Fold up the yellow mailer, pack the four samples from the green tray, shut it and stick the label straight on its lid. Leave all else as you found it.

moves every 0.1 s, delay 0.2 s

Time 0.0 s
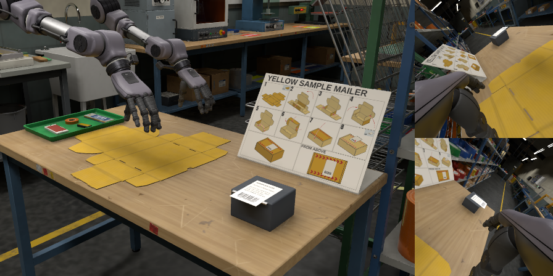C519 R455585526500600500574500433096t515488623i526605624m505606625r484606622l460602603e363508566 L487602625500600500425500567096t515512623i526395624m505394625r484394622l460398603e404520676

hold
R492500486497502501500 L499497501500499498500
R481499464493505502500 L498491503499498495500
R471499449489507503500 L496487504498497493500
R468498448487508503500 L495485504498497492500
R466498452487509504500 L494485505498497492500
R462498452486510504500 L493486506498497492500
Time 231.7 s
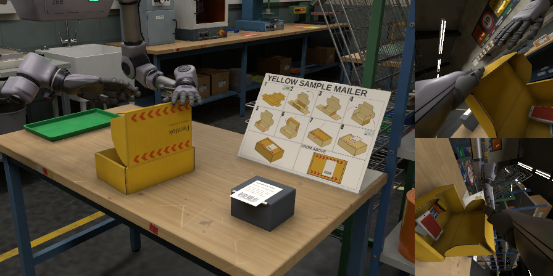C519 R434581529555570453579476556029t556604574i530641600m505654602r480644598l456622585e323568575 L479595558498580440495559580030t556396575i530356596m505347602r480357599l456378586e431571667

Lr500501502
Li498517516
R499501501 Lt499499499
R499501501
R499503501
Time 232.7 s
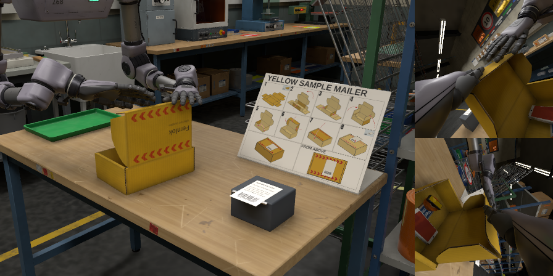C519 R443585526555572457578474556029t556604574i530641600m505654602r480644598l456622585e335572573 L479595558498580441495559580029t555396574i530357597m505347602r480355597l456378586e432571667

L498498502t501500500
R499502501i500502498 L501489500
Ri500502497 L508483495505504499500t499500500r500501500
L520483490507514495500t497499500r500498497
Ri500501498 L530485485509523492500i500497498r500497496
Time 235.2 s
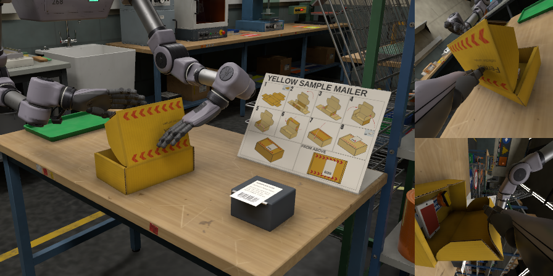C519 R439589533571548448566481572030t556604574i530645594m505654602r480644598l456622585e329567589 L491608542501600496597500524029t556396574i530357597m505347602r480356598l456378586e470557610

R494513509487496492500i499496505 L494505512499494499500
R494514508487496492500i499496505 L493505513499493499500
R494516508487496492500 L493506513499492499500i500501501
R495515507487496492500 L493506512499492499500
R497513505488497492500 L494506511498493499500
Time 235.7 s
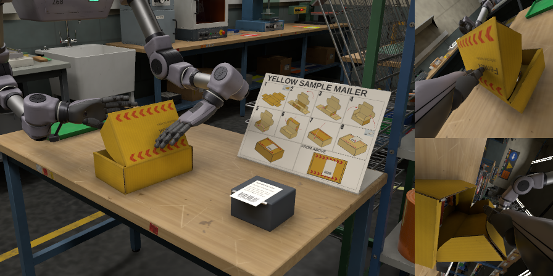C519 R435595537582524447556489582030t556604574i530643597m505654602r480644598l456622585e329565595 L488610548502600494593500536029t555396574i530356596m505347602r480356598l456378586e465563619

R498511503490497493500 L494506509499494499500i500501501
R499508502492498496500 L495505507499495499500
R500505500495499497500 L497504504499497498500
R500503500i500498502 L498503503t503501500i500501501
R501501499499501500500
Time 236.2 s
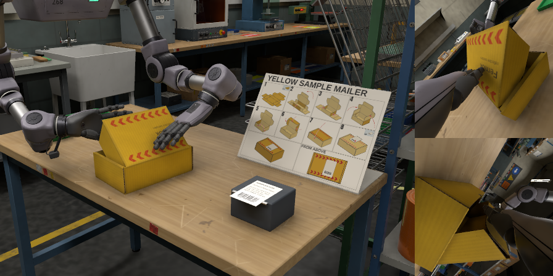C519 R434600539586508450551496586030t556604574i530643597m505654602r480644598l456622585e331566595 L486612552503600492589501546029t554395574i530357597m505347602r480356598l456378586e461566625

Li500502502
Lt504502500
hold
R500500500499501499500 L498501502
R498502501497501498500 L494500505500500499500i500502502
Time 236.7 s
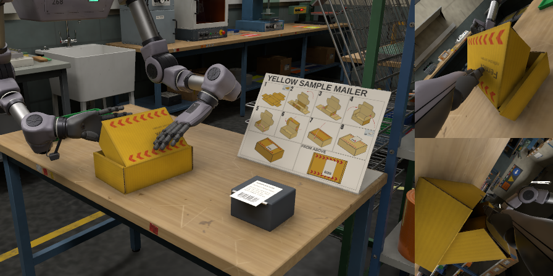C519 R434600539586507450550497586030t556604574i530643597m505654602r480644598l456622585e331566595 L486612552503600492589501546029t554396575i530357596m505347602r480356598l456378586e461567626

R497504502494501496500i499497503 L492500508501499499500i500502502
R497504503491501495500 L492502510501499499500t504501499i500502502
R499502502490501494500 L493503510500498499500t500499500i500502502
R499501502491501494500 L493503510500497499500t498499500
R499501502492501495500 L492504510501497499500t499499500
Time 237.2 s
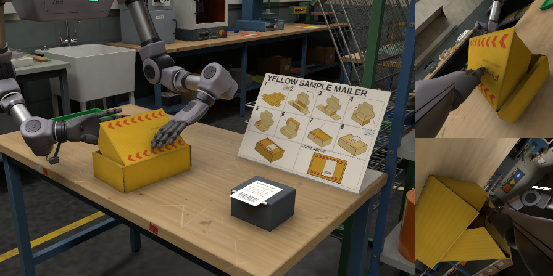C519 R433601541586497450550502586030t556604574i530643597m505654602r480644598l456622585e331566596 L483612555504600492587500549030t558397574i530358598m505347602r480356598l456378586e459568629

R499500502493501496500i499497504 L493505509501498499500t499500500
R499500501494501497500 L495505507500498499500
R499499500496501497500 L496504506500499499500t499500500i500502503
R500499500497501498500 L497504505501500499500
Lt499500500i500501502
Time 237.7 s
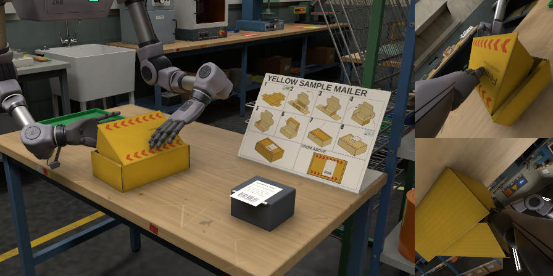C519 R432601542586484451551509586030t556604574i530643597m505654602r480644598l456622585e332566596 L481613558504600492583501555029t556396574i530358597m505347602r480356598l456378586e455570635

Li500501501
Li500501501
Ri500497502 Lt501500500
R500499500 L498503502501501498500
R499497501500499500500 L498503503501499498500
R497497502500498500500i499497504 L497504504t499500500
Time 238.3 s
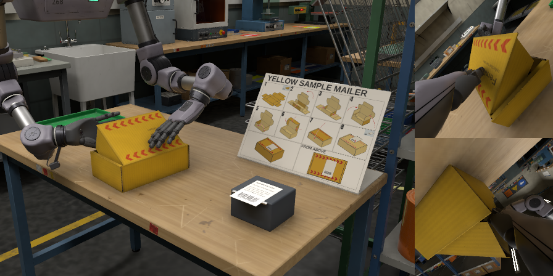C519 R432601542586482452551510586030t556604574i530643598m505654602r480644598l456622585e333566596 L481613559503600492583502556029t555396574i530357597m505347602r480356598l456378586e455571636

R495499503 L497506503501500498500
R495500504 L498507502
R496501504i500498503 L498507503
R497501503 L498507502501501498500i500502504
R498501502t499501500i500499501 L497507502t502500500
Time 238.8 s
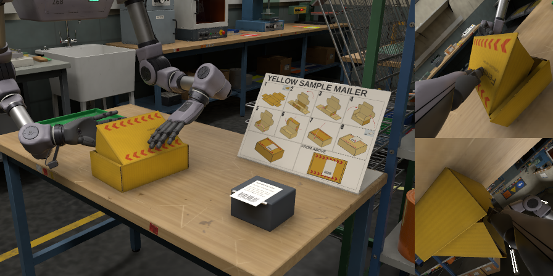C519 R430601544587482454549511587029t556604574i530642598m505654602r480644598l456622585e331565596 L480614559504600492582501558029t554396574i530356595m505347602r480356598l456378586e454571637

R498502502i499497503 Li499504505
Li499503505
Rt501500500i500498502 Lt502501500i499505506
R499500500
Rt502499500 Li499507508
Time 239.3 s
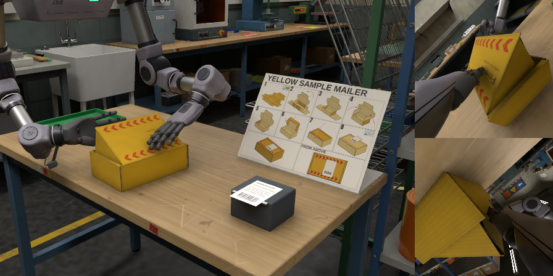C519 R430601545587482453549510587029t554605574i530643597m505654602r480644598l456622585e331565597 L480615560503600492582502558030t555395574i531355594m505347602r480356598l456378586e454571637

Rt499500500 Li499504505
Rt502499500 L499506502t499500500i499508508
Rt503499500i499497503 L497507504i499504504
R499499501 L494508505i499507507
R498499501t504499500i499496504 L495509505i499503502
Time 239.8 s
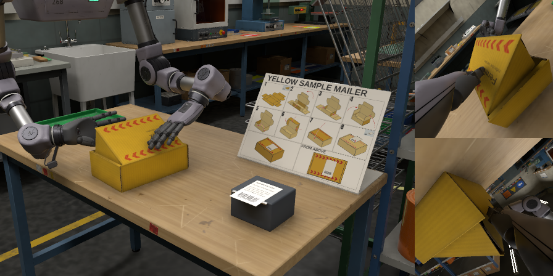C519 R429601545587482453549510587029t553605574i530644596m505654602r480644598l456622585e331565597 L480614560503600492582503558030t556396574i530356597m505347602r480356598l456378586e454571637

Rt504499500 L496510505
R498500501 L496511505i500502501
R497499502i499496505 Li500503501
Rt504499499m500499501 L496509504
Rt502499499 Li499506505
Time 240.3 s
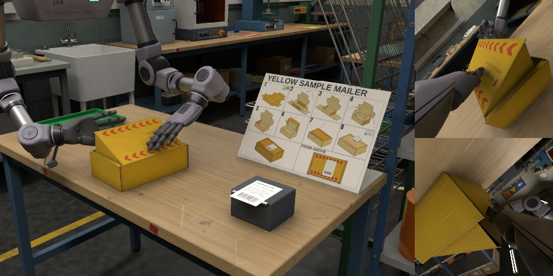C519 R429601545587482454549511587030t555604575i530644595m505654601r480644598l456622585e330564597 L479616560502600491581504559030t555396574i530357597m505347602r480356598l456378586e452571639

Ri499495506 L498506503i499504503
Li499506505
Rt502499500i499494507 Lt499499500i499506506
Rt502500500 Lt499499500i499506507
Rm500499501 Lt500500501i499507508
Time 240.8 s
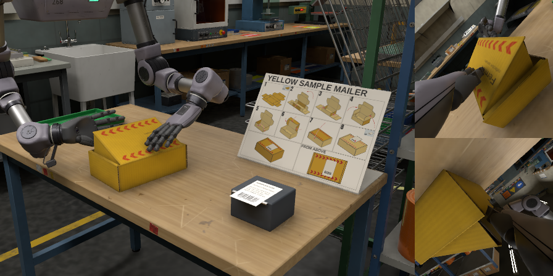C519 R428601545587482454548510587030t555604574i530644596m505654601r480644598l456622585e330564598 L478617561502600492581503558031t555396574i531354592m505347602r480356598l456378586e452571639

Rt501500500 Lt501500500i499507509
Rt502499500i499494506 Li499507510
R497498503 Lt502501500i499508510
R492496508 Lt502501500
R487497511507503503500 L498507503500502496500i499508510
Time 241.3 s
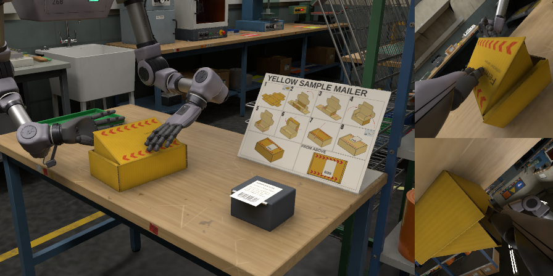C519 R428601546587482454548511587029t556604574i530643597m505653602r480644598l456622585e329564598 L478616561502600492581503559030t555396574i531354592m505347602r480356598l456378586e452571639

R484500511515505508500t501500500i499496505 L497508504499502495500t500500501
R486503508521506512500t501500500 L499508503498501494500
R491505503524507514500t498501500i500501499 L499508502498501494500t499500500i499510511
R497508498525507515500i500504495 L500507502498502494500t498499499i498511512
R501510496525507515500i501505495 L500507502498501494500t500500499i498511512
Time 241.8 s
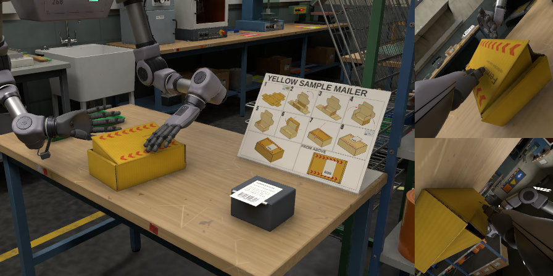C519 R422601549584505446554497584028t558603574i530638603m505653602r480644598l456622585e323558606 L477618561505599488582503557031t556397575i531355594m505347602r480356598l456378586e450572641

R502512495525507515500 L500506502497501494500t494498500
R502513496525507515500 L500507502497501495500t497499500
R501515498525507515500i500501499 L500507502499501496500t498499500
R499516500525506515500i500501498 Li499508508
R498518501524506514500 Lt503501500
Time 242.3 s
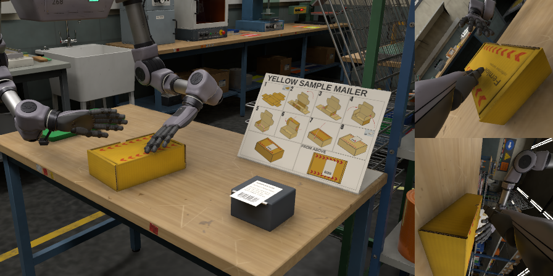C519 R422608547571548448567479572029t556604574i530643597m505653602r480644598l456622585e322558605 L477619561510598481583503556029t553395574i530357598m505346601r480356598l456378586e448573644

R498520502522506513500 Li499508508
R499521503515504509500i500501498
R499519502507501503500
R499517502 Li499508508m500501502
R499514501i500502497
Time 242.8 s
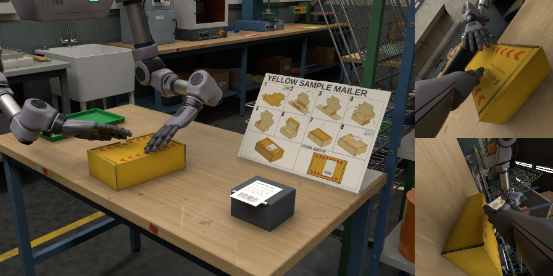C519 R421620548551579466579472554028t556604574i530642599m505653602r480644598l456622585e322562597 L477619561510597480583504556029t555396574i530357597m505346601r480356598l456378586e448573644

R499509501 Lm500502502
Ri500501499 Lm500503504
R499504503498500502500 Li499507507
Lm500501500
Ri500499501 Lm500501501
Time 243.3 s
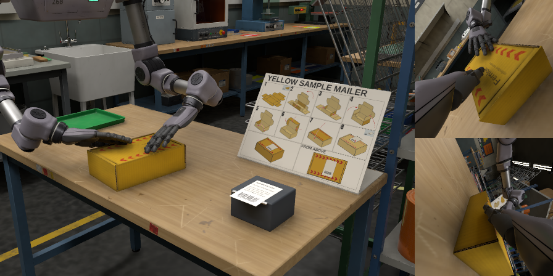C519 R421625548552579469579469553030t556604574i530644596m505653602r480644598l456622585e323563596 L477619561510597479583504556029t555396574i530357598m505346602r480356598l456378586e448573644

Ri500499500 Lm500501500
Ri500498501 Li499507507m500502502
Ri500497502 L499498502
Ri500498501 L499489502
R499498502i500498501 L500475502
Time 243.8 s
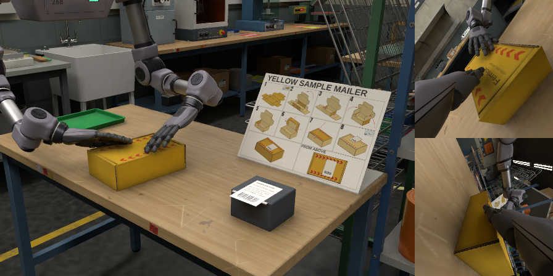C519 R421625548552579468579469553030t556604574i531646594m505653602r480644598l456622585e323563596 L477619561510597480583504556029t555396574i530357597m505346601r480356598l456378586e448573644

R499492501i500498500 L501462501i500501501m500499499
R500488500i500500498 L501470500i501495495
R500485500i500502496 L500487499i501494494
R500481500i500501500 Li501495495
R500477500i500499502
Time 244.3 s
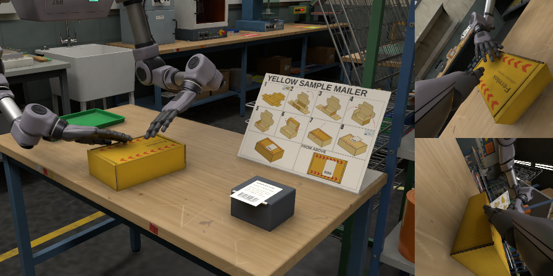C519 R421622549551580468580471553029t556604574i530643596m505653602r480644598l456622585e322562596 L477606562513597481583500556026t555396574i530362602m505347602r480356598l456378586e449572644

R500483500
R500493500
hold
hold
hold
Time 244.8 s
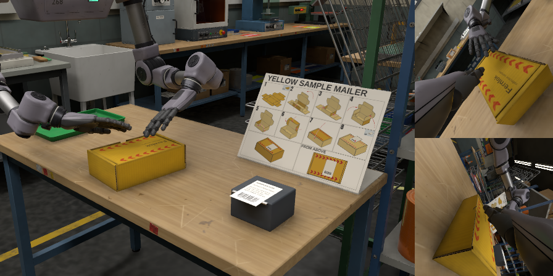C519 R421613549551580467580471553029t556604574i530643597m505653602r480644598l456622585e319561597 L477606561512597481583500556029t555396574i530357597m505347602r480356598l456378586e449572644

hold
R500500499 L500500499
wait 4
Rt507495503i500497504m500499501
Rt521474516i499489512m500490509r500496504l500499501
Rt518444535i497474522m500475517r502486512l501495506
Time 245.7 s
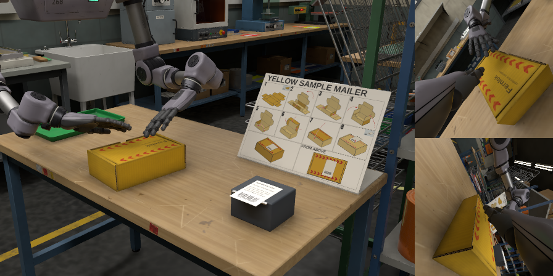C519 R421613549551580467580471553029t556604574i530643597m505653602r480644598l456622585e319561596 L477606561512597481583500556029t555396574i530357597m505347602r480356598l456378586e449572643

Rt490418546i497473521m500466520r503475519l503489512
Rt445408536i497474516m500465514r503470518l503486513
Rt446436518m500477507l503487511
Rt459463501i499491504m500488502r501485506
Rt481480494
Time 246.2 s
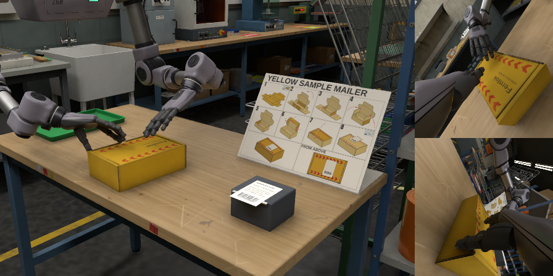C519 R421614549551580467580471553093t533502626i526609623m505610625r483613619l459608599e319561596 L477606561512597481583500556029t555396574i530357597m505347602r480356598l456378586e449572644

R500500499501500500500t489496498i500498501m500498500r500496501l501496503 L500500501
R489495487505500497500t496506501i500496501m500495500r501495500l501494503 L497494513501495501500
R474488471510500494500t500513502i499493501m500492500r501492500l502492504 L493485527503489504500
R464485461513500492500t502514502i499490501m500489500r501490500l502493504 L489481536503486505500
R465485460514500492500t501512500i499490500m500489500r501489500l501494503 L490481537503486505500
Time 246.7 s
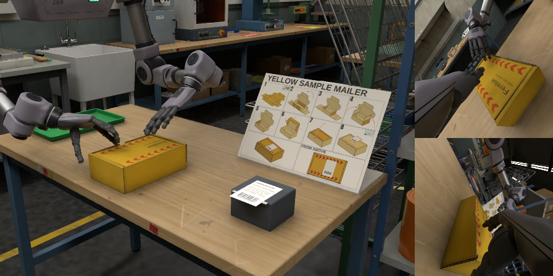C519 R418612545553580471578466552096t514491624i526603625m505604625r484604622l461599605e317561593 L477604565512598483580500560029t555396574i530357597m505347602r480356598l456378586e449572646

R466485460514501491500t500512500i499490500m500489500r501489500l501494502 L491480539504485505500
R467485461513501492500t500511500i499490500m500489500r501489500l502491502 L491481537504485506500
R466485460513501492500t500511500i499489500m500489500r501489500l502491501 L490482537503486506500
R466485460513501492500t500505500i499489500m500489500r501489500l502492499 L491481537503486505500
R466486461513501492500t500503500i499490500m500493500r501494500l501494499 L492481538504485505500
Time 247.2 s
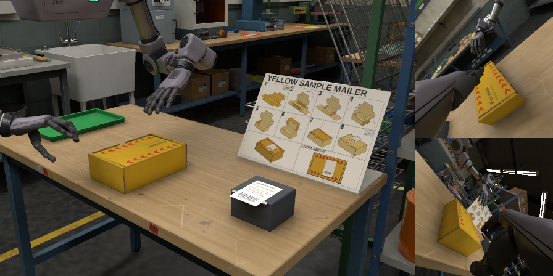C519 R399603525565575492571442540061t515510624i524587626m505587625r486587622l464584610e298553566 L471593586506600492561503580029t555396574i530357597m505347602r480356598l456378586e452567672

R465486461513501492500t500502500i500496500m500495500r500495500l500500499 L491481537504486505500
R465486460514501491500t500503500i500497500m500496500r500496500l500499500 L493487526502491504500
R466486460514501491500t500503500l500498500
R465485459514501492500i500497500m500499500 L500500500500499501500
R466486461513501492500t500500499i500499500m500499500l500500499
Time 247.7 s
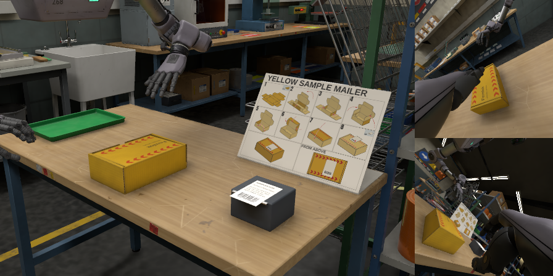C519 R381595505577563510560423522045t515516624i523576626m505576625r487576622l465578609e290543547 L467585603499600498542503591029t555396574i530357597m505347602r480356598l456378586e465545701

R478491475509500494500t500501500l500499500
R492497491
R499500499
L500500501
hold
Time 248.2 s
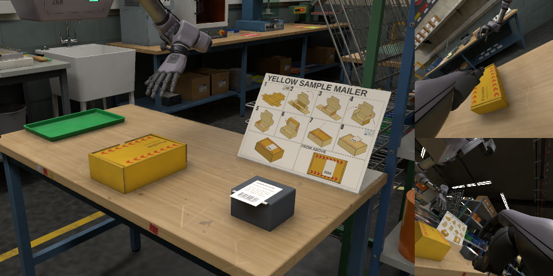C519 R369589492582553519553415510042t515518624i523575626m505575625r487575622l466576609e292542538 L467585602499600498542503591029t555396574i530357597m505347602r480356598l456378586e465544701

hold
B502499504
B507496513
B513493525
B520490536
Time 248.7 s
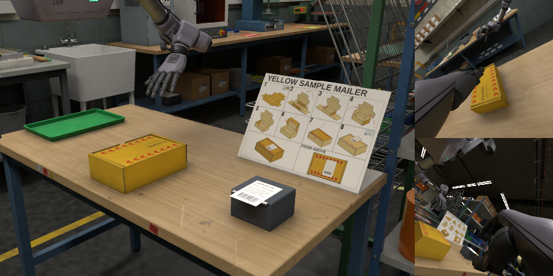C519 R371590491582554520553416510042t515518624i523575626m505575625r487575622l466576610e294542536 L467585603499600498540503591029t555396574i530357597m505347602r480356598l456378586e465544701

B525487545
B531484554
B535483562
B539482569
B541480574
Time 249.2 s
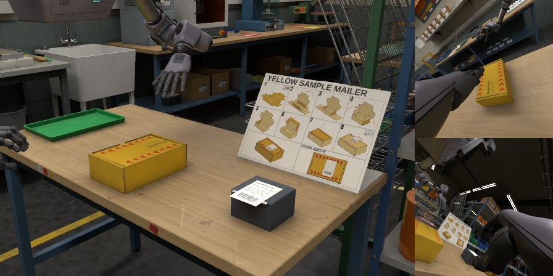C519 R395589477578553532550416518042t515518624i523575626m505575625r487575622l466576610e309543513 L472585602499600497526503597029t555396574i530357597m505347602r480356598l456378586e456543700

B543479577
B544479578
B546479580
B544480578
B543480576
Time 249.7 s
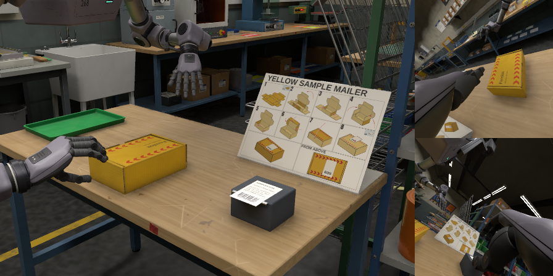C519 R443589462566553553543415532042t515518624i523575626m505575625r487575622l466576610e349543473 L482585604500600497497503600029t555396574i530357597m505347602r480356598l456378586e439543693

B540481571
B536483565
B532485557
B527487549
B521489539
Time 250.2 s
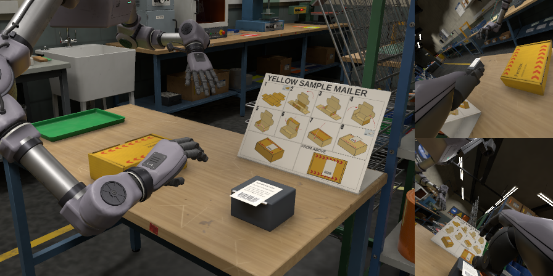C519 R494589461548553569532416543042t515518624i523575626m505575625r487575622l466576610e406543444 L492585608501600497469503595029t555396574i530357597m505347602r480356598l456378586e424543681

B515492528
B510494517
B504497507
hold
hold
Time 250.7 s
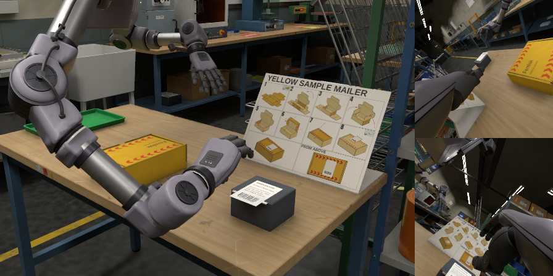C519 R511589464542553574528416545042t515518624i523575626m505575625r487575622l466576610e424543438 L494585610501600497461503592029t555396574i530357597m505347602r480356598l456378586e420544676

hold
hold
hold
hold
R503516502t500502500i500497500m500498500r500498500l500499500
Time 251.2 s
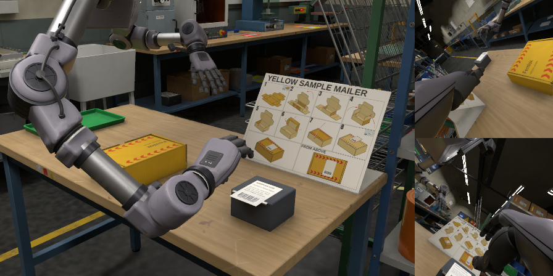C519 R510589464542554573528416545042t515518624i523575626m505575625r487575622l466576610e424542438 L494585610501600497461503592029t555396574i530357597m505347602r480356598l456378586e420544676

R506532504t500505500i499494500m500495500r500495500l501496500
R508540507m500495500
R509539507t500505500m500496500r500496500l501496500
R512534511t500504499i500497499m500499499l501497500
R515530517t500501500i500500499m500499500l500499500
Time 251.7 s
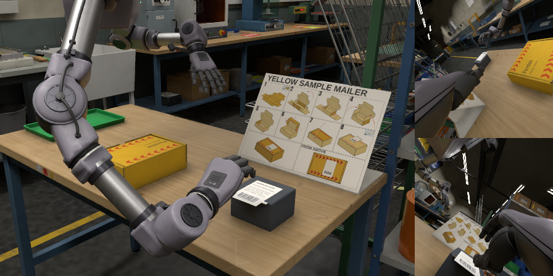C519 R513602466542553574528415545033t515522624i522569626m505570625r487571622l467572610e430553447 L494585610501600498461502592029t555396574i530357597m505347602r480356598l456378586e420544676

R517520520t500501500i500501500l500499500
R517511519
R513504514
R509500511t500501500i500498500m500498500r500498500l500498500
R505498505i500499500m500499500r500497500l501497500
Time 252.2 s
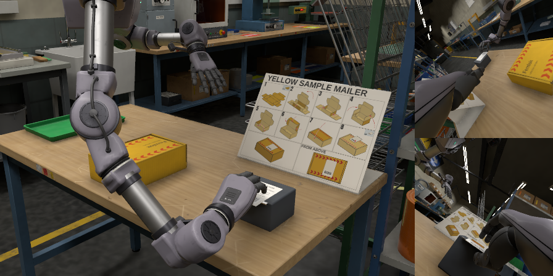C519 R521614475542553574528415545029t515525624i522569626m505569625r487569622l467570610e444562458 L494585610501600498461503592029t555396574i530357597m505347602r480356598l456378586e420544676

R501498500t500505499i500497499m500499499r501494500l501494500
R499500498t500501500i500498500m500499500r500499500l500499500
R499502498t500504500i500495500m500495500r500497500l501497500
R499503499m500496500r500495500l501495500
R499503499t500505500i500495500m500495500
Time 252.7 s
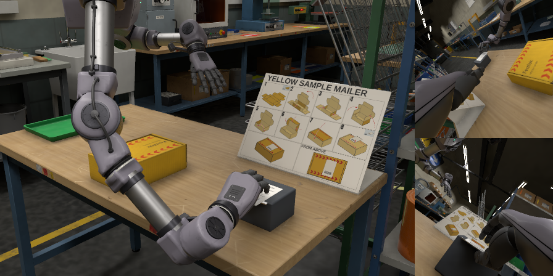C519 R522614476542554573528416545024t515528624i522566625m505567625r488565622l468566610e444563459 L494585610501600497461503592029t555396574i530357597m505347602r480356598l456378586e420544676

R499503498i500495500m500495500r500495500l501494500
R499503498t500504500i500495500r500495500l501495500
R499503498t500503500i500495500m500495500r500495500l501494500
R499503499t500504500i499495500m500495500r500494500l501494500
Rt500504500i499495500m500495500r501494500l501495500
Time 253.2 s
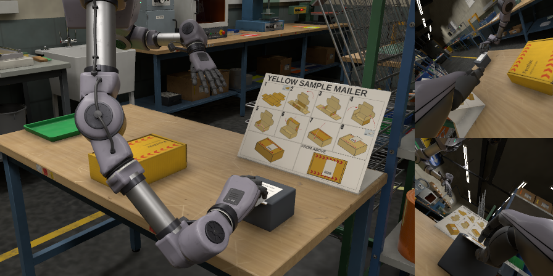C519 R522615475542553573528416545010t515533624i521558625m505559625r488557622l470557610e446563460 L494585610501600497461503592029t555396574i530357597m505347602r480356598l456378586e420544676

Rt500504500m500495500
Rt500504500i500500499m500500499r500500499
R500499500t500501500i500497499m500498499r500497499l500498500
R500488500t500507497i499494498m500497498l500498500
R499475499t501507497i499492498m500496499r500498499
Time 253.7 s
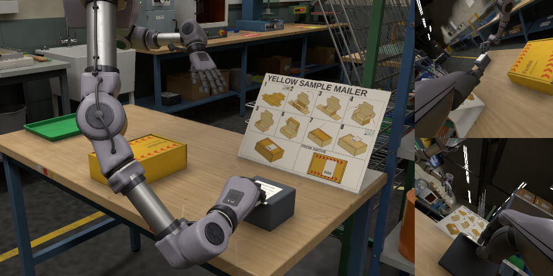C519 R522615475542553573528415545004t515537625i521556626m505556626r489554622l471552610e446563460 L494585610501600497461503592029t555396574i530357597m505347602r480356598l456378586e420544676

R499468498t501508497r500498499l500498499
R498465498t501509497
R498466498t501508497i500496498m500499499l500499500
R498467498t501509497i500495498m500498499
R499467498t501510497i499494498m500497499
